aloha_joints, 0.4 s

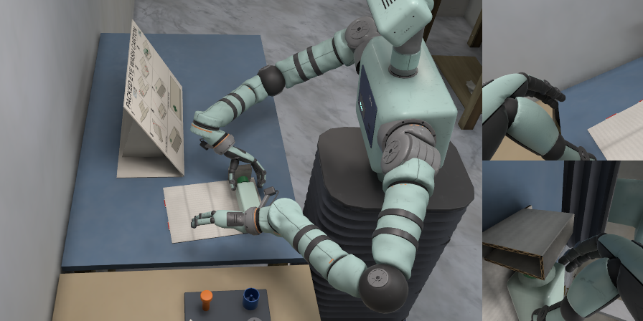R joints 60 17 -49 72 146 -118 -109, 396 58 51, -14 71 -69, -98 -19 0, 60, tips 13 3 104, 17 75 105, 3 76 106. L joints 34 77 -51 129 163 55 -83, 495 234 100, 43 -38 -82, -90 -20 -38, 72, tips 13 3 105, 18 -81 105, 3 -82 105. Torso joints 230. Base. Camera 516 1057 1147, -7 -70 -71, -100 3 7
[0.596, 1.344, -0.885, 2.255, 2.851, 0.959, -1.447, 0.89, 0.013, 0.003, 0.105, 0.018, -0.081, 0.105, 0.003, -0.082, 0.105, 1.052, 0.302, -0.850, 1.252, 2.547, -2.059, -1.907, 0.75, 0.013, 0.003, 0.104, 0.017, 0.075, 0.105, 0.003, 0.076, 0.106, 0.230, 0.000, 0.000, 0.000]

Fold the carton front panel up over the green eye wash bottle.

[0.594, 1.345, -0.884, 2.254, 2.851, 0.957, -1.446, 0.89, 0.013, 0.003, 0.105, 0.018, -0.082, 0.105, 0.004, -0.082, 0.105, 1.101, 0.423, -0.838, 1.372, 2.686, -2.094, -1.813, 0.75, 0.013, 0.002, 0.104, 0.017, 0.076, 0.105, 0.003, 0.076, 0.106, 0.230, 0.000, 0.000, 0.000]
